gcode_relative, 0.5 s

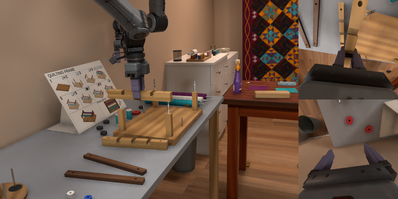R 380 -429 1036, 0 0 -100, 0 100 0, 94. L -57 210 999, -1 -1 -100, 1 -100 1, 24. Base. Camera -554 1149 1262, 42 -87 -26, -90 -42 -6

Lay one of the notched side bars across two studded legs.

T2 G91 G1 X1.9 Y-35.3 Z5.1 A-0.1 B0.2 C-0.6 S0.0
